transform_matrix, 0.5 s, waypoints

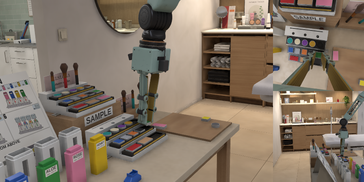R 736 -105 81, 9 10 -99, 1 -99 -10, 27. Camera 92 798 455, 58 -77 -25, -81 -59 -5
matrix: 0.996 0.011 0.087 0.736 0.002 -0.995 0.105 -0.105 0.088 -0.104 -0.991 0.081; gripper: 0.027

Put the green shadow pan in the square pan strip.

matrix: 0.996 0.011 0.086 0.735 0.002 -0.995 0.104 -0.106 0.087 -0.103 -0.991 0.071; gripper: 0.016
